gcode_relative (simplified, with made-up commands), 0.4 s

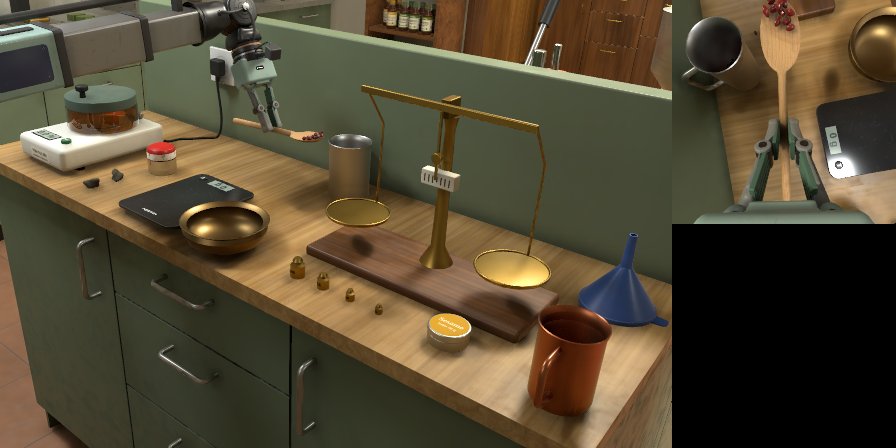R 725 -187 142, -6 -48 -87, -98 18 -3, 10. Base. Camera -241 -1130 567, 71 56 -43, 63 -77 3

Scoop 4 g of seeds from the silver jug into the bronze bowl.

G91 G1 X-64.1 Y10.1 Z-15.0 A1.2 B-0.7 C-2.3 S0.0
